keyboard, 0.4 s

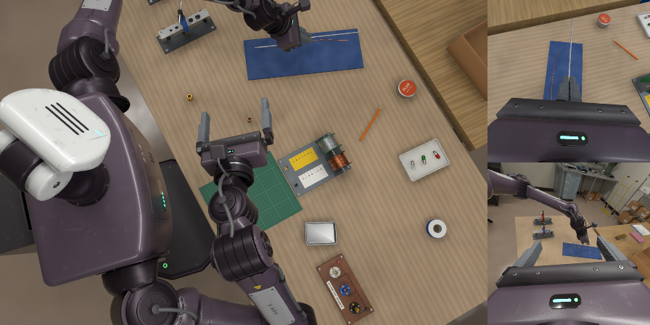R -11 764 223, 0 40 92, 94 -32 14, 110. L 184 1078 530, 66 75 7, 10 -1 -99, 1. Base. Camera 2075, 1 99 16, 100 -1 0

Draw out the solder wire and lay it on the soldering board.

R> a1 r1 s3 L> r1 s2 x1 B 0 1 0.1
